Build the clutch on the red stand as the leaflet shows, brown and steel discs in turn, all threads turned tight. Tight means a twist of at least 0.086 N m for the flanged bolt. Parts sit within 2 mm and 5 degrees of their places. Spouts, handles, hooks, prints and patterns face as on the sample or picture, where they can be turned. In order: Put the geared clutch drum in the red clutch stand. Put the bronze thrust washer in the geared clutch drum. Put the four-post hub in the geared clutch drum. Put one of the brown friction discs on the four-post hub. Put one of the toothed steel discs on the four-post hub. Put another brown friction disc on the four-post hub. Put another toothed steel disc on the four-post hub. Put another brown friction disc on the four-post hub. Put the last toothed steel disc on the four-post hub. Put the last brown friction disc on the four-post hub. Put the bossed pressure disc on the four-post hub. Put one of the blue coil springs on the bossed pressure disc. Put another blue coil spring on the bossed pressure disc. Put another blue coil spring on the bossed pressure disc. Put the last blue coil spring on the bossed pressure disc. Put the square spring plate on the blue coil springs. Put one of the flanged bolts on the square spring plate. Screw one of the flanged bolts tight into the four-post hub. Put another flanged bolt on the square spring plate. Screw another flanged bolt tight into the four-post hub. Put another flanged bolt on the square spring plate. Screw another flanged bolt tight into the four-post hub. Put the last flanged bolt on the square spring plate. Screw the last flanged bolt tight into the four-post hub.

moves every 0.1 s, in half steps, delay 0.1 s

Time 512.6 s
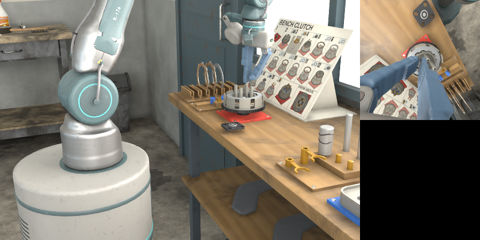C519 R550586588495600508430491571005e476481543

R504530480501576502500
R502526486500556500500
R501514493500532500500
hold
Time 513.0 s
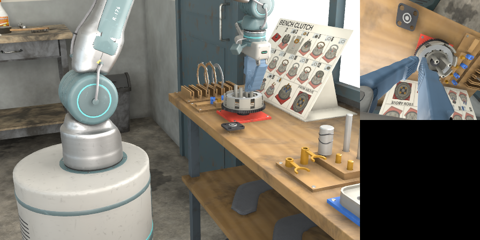C519 R551592584498600510472490596005e477481542

R500498500
hold
R497500499
R497508499
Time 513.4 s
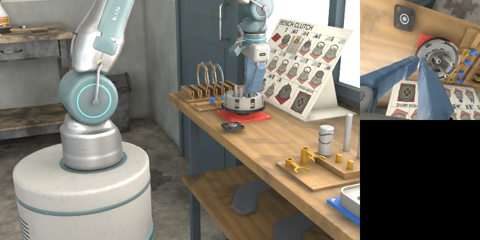C519 R551592584498600510474490596005e477481542

R496518500
R498518501501500497500
R498512501
R496504502
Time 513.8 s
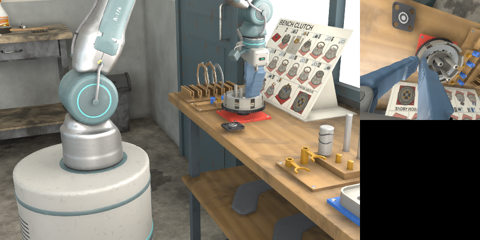C519 R551596584499599510474490596005e478481543

R495500504
R496500506
R496500506
hold
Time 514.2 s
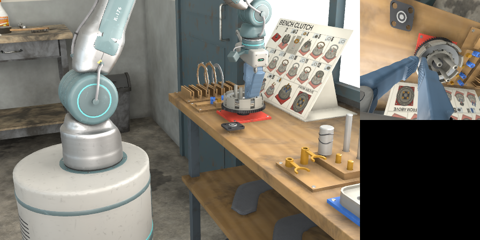C519 R550596585499599510474490596005e478481544

hold
hold
R499478498498500501504
R498456501498502501500
R492442515498508501500
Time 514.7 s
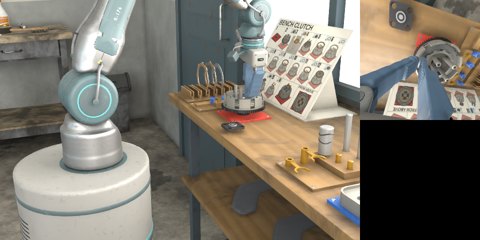C519 R550594586499600509474491596006e477481543

R483440535500518500500
R471442565498534501500
R462446587498548501500
R454456604498558501500
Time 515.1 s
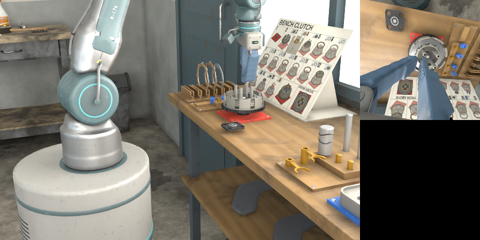C519 R547582595500600508492492599008e471479545

R452466607498566501500
R449476611496574502500
R450482613496576502500
R450488613496578502500
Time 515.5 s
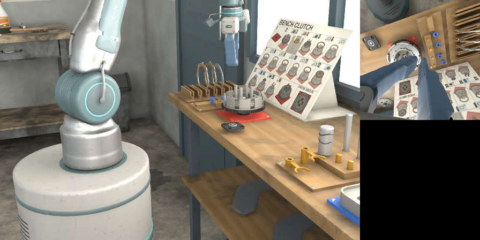C519 R537576618503600504539495592008e470481555

R449494611497578504500
R449500611499574503500
R451504610499568503500
R452510603501558502500
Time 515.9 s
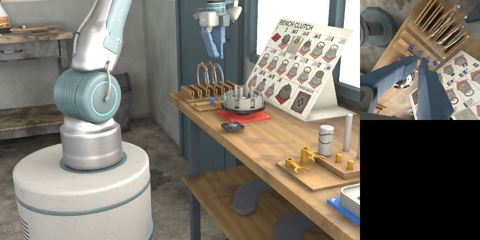C519 R527575641502600500580498560008e471488569

R458514593501546502500
R468516568501532502500
R480516545501520502500
R490508520
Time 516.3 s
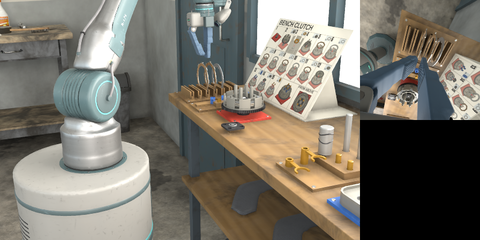C519 R519579659501600498594500533008e472495581

R495502504503502501500
hold
hold
R501496497
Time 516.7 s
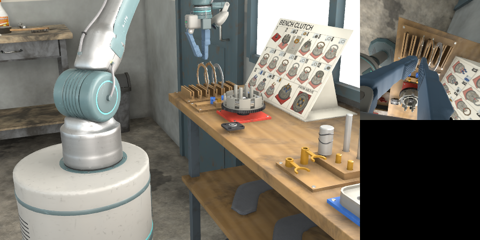C519 R518579661500600499595500531008e472495581

hold
R501506497
R500522496
R500534496
R500536496
